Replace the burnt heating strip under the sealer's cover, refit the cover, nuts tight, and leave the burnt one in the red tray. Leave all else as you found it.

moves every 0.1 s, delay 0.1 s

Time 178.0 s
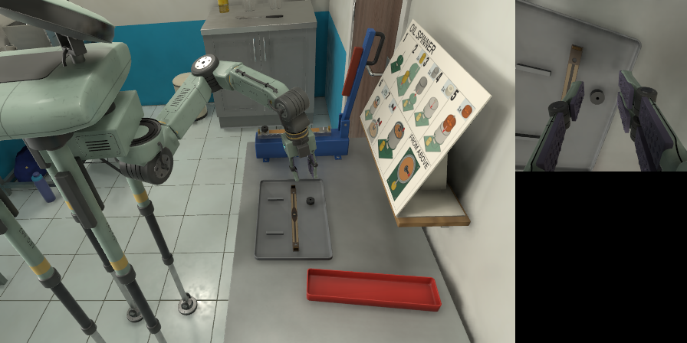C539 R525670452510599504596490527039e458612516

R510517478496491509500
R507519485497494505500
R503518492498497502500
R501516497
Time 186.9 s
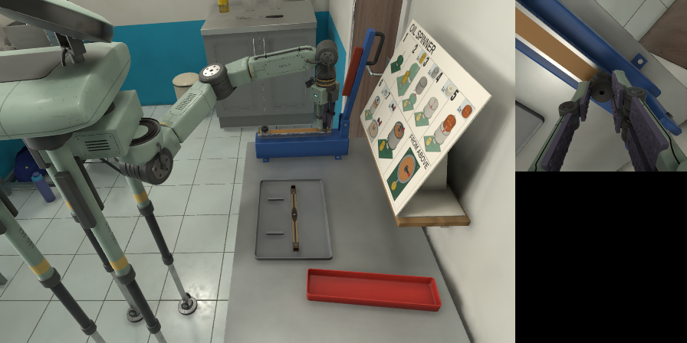C539 R547663515500600500586500551023e458619518

R501504500500552500500e502506501
R501504500500554500500e501506501
R501504500500553500500e501505501
R501504500500553500500e500506501
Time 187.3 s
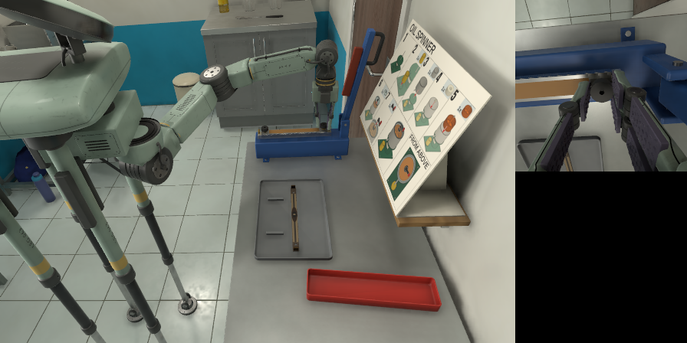C539 R547663515500600500597500477023e459621519

R500504500500552500500e501505501
R500504500500545500510e500504501
R500504500500509500509e500503501
R500504500500468500500
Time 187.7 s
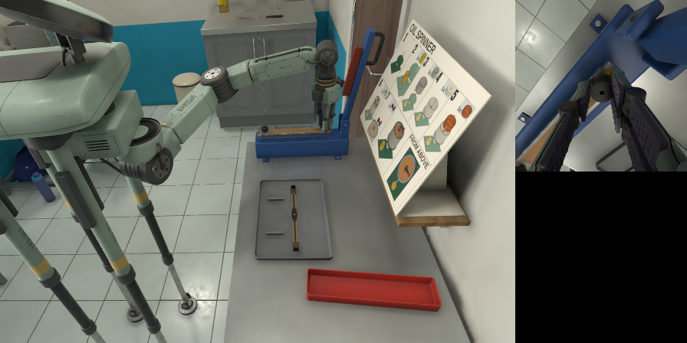C539 R547663515500600500557500418023e459622519

R500501500500449500500e500498500
R501501500500445500500
R501501501500443501500e500494498
R500501501500442501500
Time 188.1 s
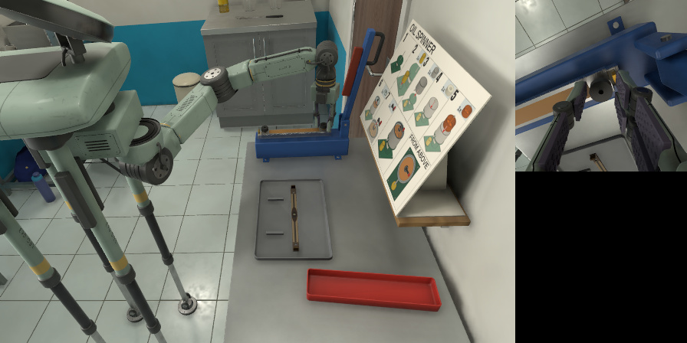C539 R547663515501600500594499465033e459622519

R500501502501444500500e500493499
R500501501500444500500
R499500501500444500500e499496500
R499500501500444500500
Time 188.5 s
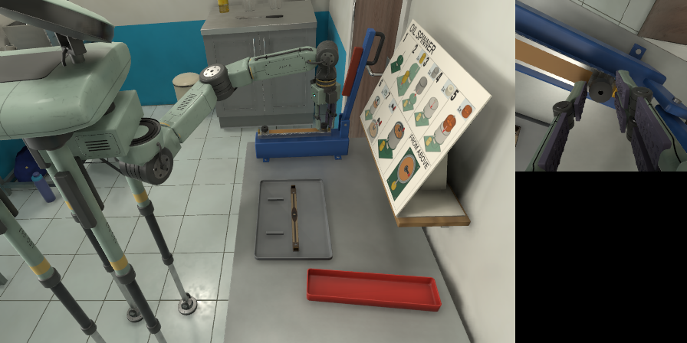C539 R547663515500600500588500547033e458620519

R500500501500444500500e500492498
R500500500500443500500
R500499499500444500500
R500499499500445500500e501493498
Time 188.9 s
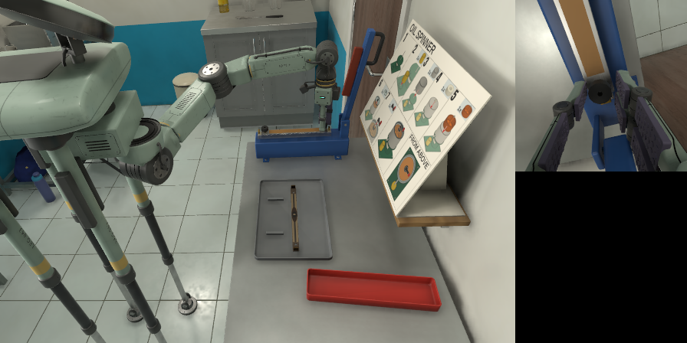C539 R547664515500600500524500597033e458618518

R500499500500445500500
R500499500500444500500e499493498
R500500500499444500500
R501500500500443500500e499492497
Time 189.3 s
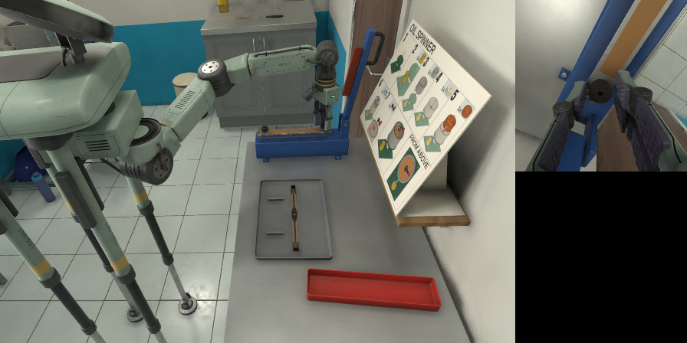C539 R547663515500600501445499584033e458615517

R500500500500444500500
R500499500500443500500e499491497
R500500500500444500500
R500499500500444500500e499491497
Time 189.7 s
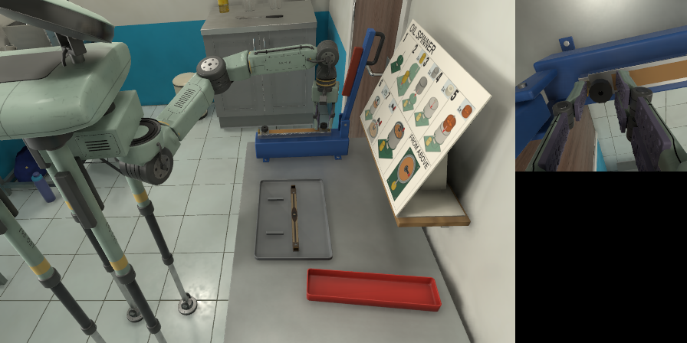C539 R547663515500600500401500515033e457612516

R500500500500444500500
R500499500500443499500e498490497
R500499500500444500500
R500499500500452500488
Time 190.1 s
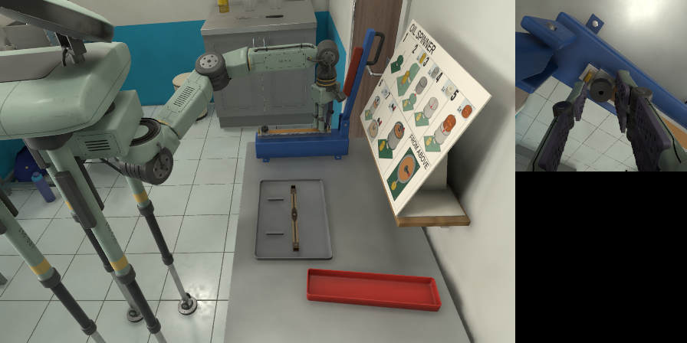C539 R547663515500600500423500436033e457608515

R500500500500490500500e500497499
R500501500500532500500
R500500500500552500500
R500500500500556500500e500507503
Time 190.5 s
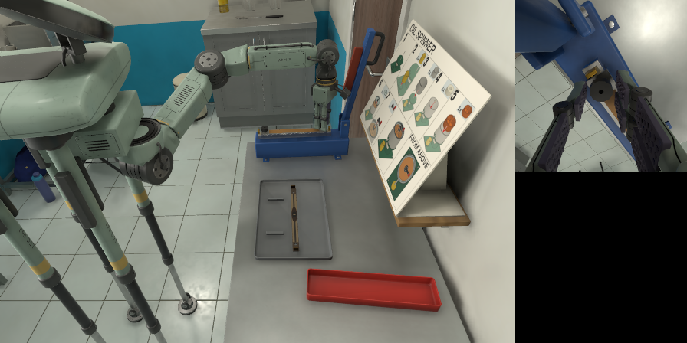C539 R547663515500600500434500424033e457608515

R500500500500556500500
R499500500500557500500
R499500500500557500500e501508503
R499500500500555500500
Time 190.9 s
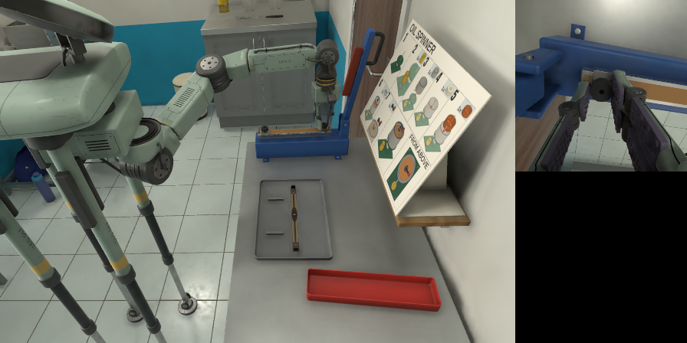C539 R547663515500600500400500498024e457612516

R499500500500555500500e501506502
R499500500500556500500
R499500500500557500500e500506502
R499500500500557500500
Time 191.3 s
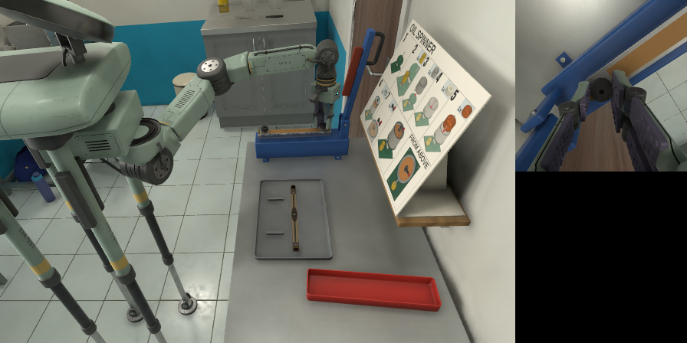C539 R547663515500600500439501579024e458615518

R499500500501557500500e503504501
R500500501501556500500
R500500501500555500500e502505501
R500500501500556500500
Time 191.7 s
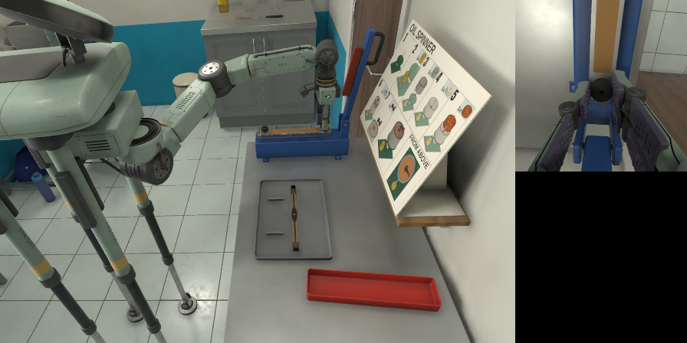C539 R547663515500600500508500600024e458617518

R500500501500556500500e502503500
R500500500500557500500
R500500500501555500500
R500500500500555500500e501502500
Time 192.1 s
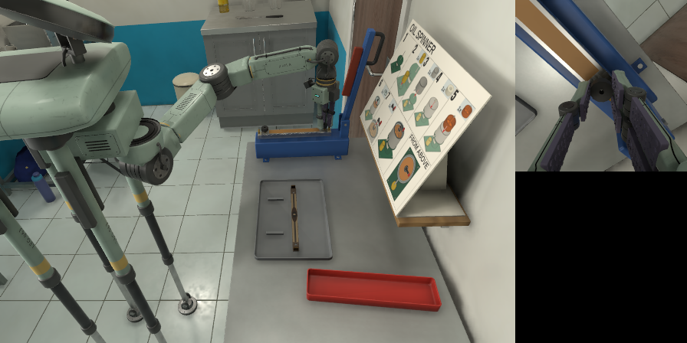C539 R547663515500600500579500561024e458620518

R500500500500557500500
R500500500500557500500
R500500500500556500500e501504501
R500500500500556500500
